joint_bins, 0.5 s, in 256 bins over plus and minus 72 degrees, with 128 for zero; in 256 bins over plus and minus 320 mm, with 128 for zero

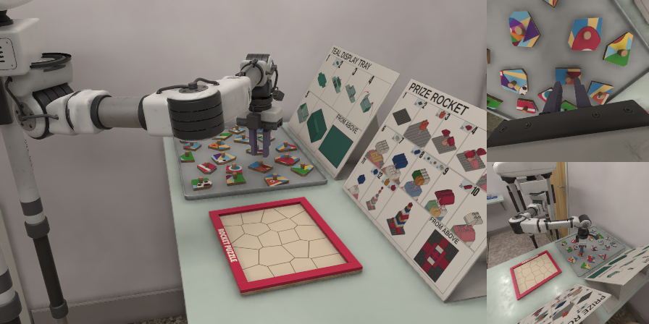R joints 40 95 -88 105 94 -90 12, 722 108 55, 1 0 -100, 80 -60 1, 23. Torso joints 544. Base. Camera 472 -994 526, 17 90 -41, 98 -19 -2

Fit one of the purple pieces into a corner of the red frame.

128 125 125 128 124 130 127 54 128 128 128 128
